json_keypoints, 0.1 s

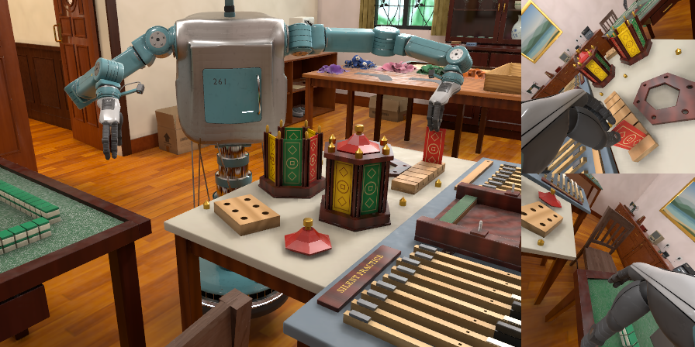R 474 -346 150, 0 0 -100, 100 0 0, 96, tips 15 -12 123, 21 106 124, 4 106 125. L 375 626 152, 0 0 -100, -71 71 0, 14, tips 15 -33 125, 22 -63 126, 4 -62 126. Base. Camera 1806 -79 544, -93 10 -34, 11 99 -1
{"right": {"points": [474.1, -346.0, 270.0, 415.8, -346.2, 150.2, 531.8, -346.1, 149.9], "thumb": [15.0, -12.0, 123.1], "index": [21.2, 105.6, 124.3], "middle": [4.0, 106.3, 125.3]}, "left": {"points": [375.1, 626.5, 272.2, 363.1, 638.6, 152.2, 387.5, 614.3, 152.2], "thumb": [15.5, -32.9, 124.9], "index": [21.6, -62.9, 125.5], "middle": [3.7, -61.6, 125.8]}, "base": [0.0, 0.0, 0.000]}

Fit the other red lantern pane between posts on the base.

{"right": {"points": [474.1, -345.7, 269.8, 415.8, -346.0, 149.9, 531.8, -345.9, 149.6]}, "left": {"points": [375.0, 626.5, 254.2, 366.6, 635.1, 134.2, 383.9, 617.9, 134.2], "thumb": [15.4, -38.9, 124.9], "index": [21.6, -58.2, 125.6], "middle": [3.7, -55.6, 125.8]}, "base": [0.1, 0.1, 0.000]}
